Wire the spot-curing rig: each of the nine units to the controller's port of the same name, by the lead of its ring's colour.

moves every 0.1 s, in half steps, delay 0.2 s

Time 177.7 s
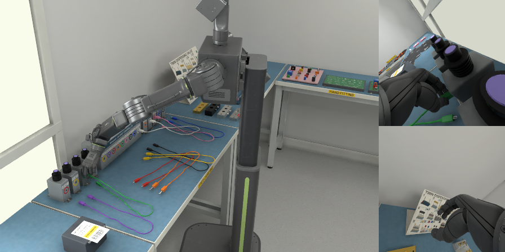C528 R525687819478595521454471584030t513518604i520561605m505560605r492534556l482533550e590690744 L387763624492600503539500592005t510471604i519454605m505453606r491464547l482465543e448674608

hold
hold
hold
L493498510
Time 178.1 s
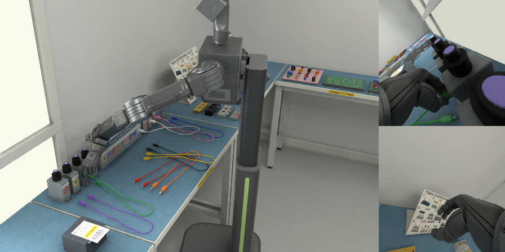C528 R525687819478595521454471584030t513518604i520561605m505560605r492534556l482533550e590690744 L387763625492600503539500592005t510470604i519453605m505452606r491464547l482465543e448675608

L491498512
L489498516
L486498518
L485500519
L483500521t510456468i495525486r500499500
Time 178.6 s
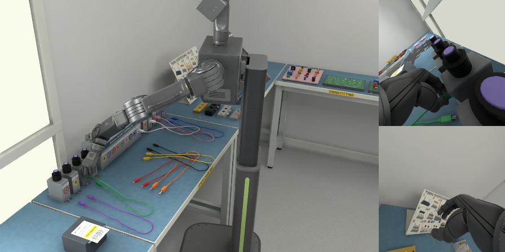C528 R525687819478595521454470584030t513518604i520561605m505560605r492534556l482533550e590690744 L387763625492600503539500592005t510470604i519453605m505452606r491464547l482465543e448675609

L485500517
hold
hold
L490498513
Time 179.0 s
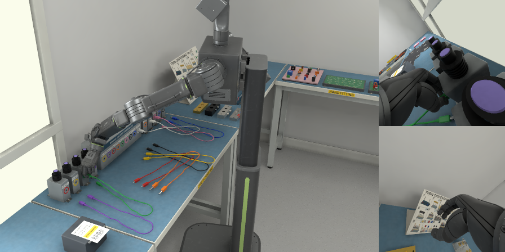C528 R525687819478595521454470584030t513518604i520561605m505560605r492534556l482533550e590690744 L386763626492600503539500592005t510470603i519452605m505452606r491464547l482465543e448676611

L493498508
L500498503
L502498499
L502498496
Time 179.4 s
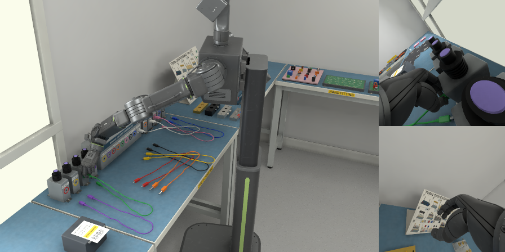C528 R525687819477595521454470584030t513518604i520561605m505560605r492534556l482533550e590690744 L386763626492600503539500592005t510470603i520452606m505452606r491464547l482465543e448676611

hold
hold
hold
hold
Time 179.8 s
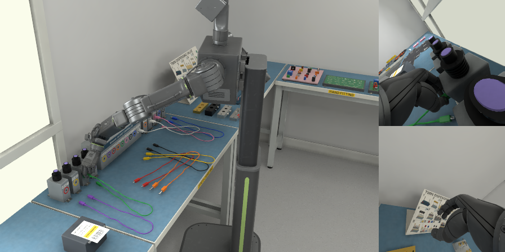C528 R525687819478595521454471584030t513518604i520561605m505560605r492534556l482533550e590690744 L386763626492600503539500592005t511470604i520453605m505452606r491464547l482465543e448675609

Lt504474488i497514494m499514493
Lt499500500i500500501m500501500
Lt500501500i500499500m500499500
Lt500501499i500499499m500499499
L502500499t500501499i500498499m500498499
Lt501501500i500497500m500498500
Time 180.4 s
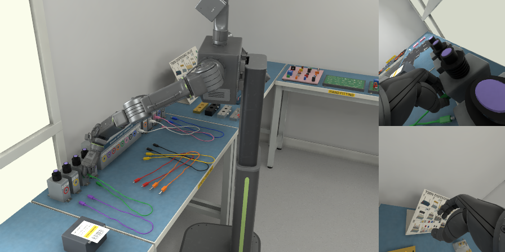C528 R525687819478595521454471584030t513518604i520561605m505560605r492534556l482533550e590690744 L386763625492600504539500592009t511473604i520451606m505451607r491464547l482465543e448675608

Lt501506500i500492500m500492500r500502502l500502502
Lt501507501i500492500m500492500r500501502l500501502
Lt501505500m500494499r500502505l501502505
Lr500500504l500500503
